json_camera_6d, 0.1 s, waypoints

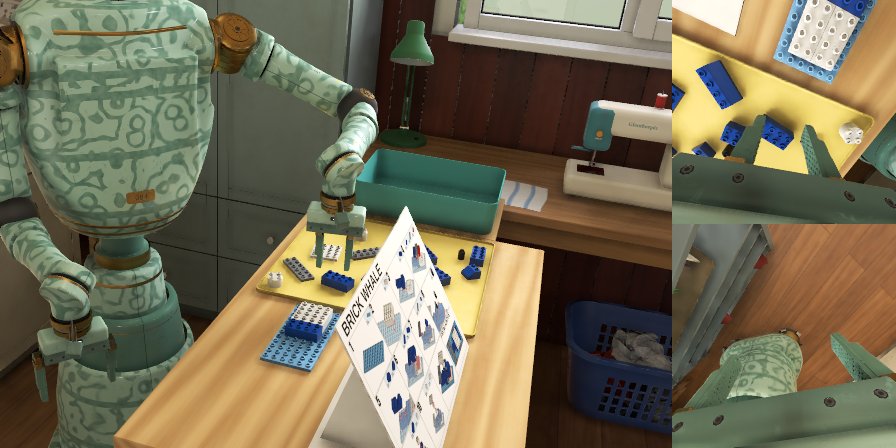R -473 293 1330, -7 90 43, -84 18 -52, 110. L -5 77 1465, -6 90 42, -99 -11 9, 45. Base. Camera 1579, 7 -90 -43
{"right": {"position": [-0.473, 0.293, 1.330], "rotation": [0.545, 0.394, -0.740, -0.836, 0.182, -0.518], "gripper": 0.110}, "left": {"position": [-0.005, 0.077, 1.465], "rotation": [-0.131, 0.411, -0.902, -0.989, -0.112, 0.093], "gripper": 0.045}, "base": [0.000, 0.000, 0.000]}

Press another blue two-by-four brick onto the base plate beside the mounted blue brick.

{"right": {"position": [-0.474, 0.293, 1.331], "rotation": [0.545, 0.394, -0.740, -0.835, 0.181, -0.519], "gripper": 0.110}, "left": {"position": [0.023, 0.052, 1.505], "rotation": [-0.036, 0.428, -0.903, -0.997, -0.076, 0.004], "gripper": 0.045}, "base": [0.000, 0.000, -0.001]}
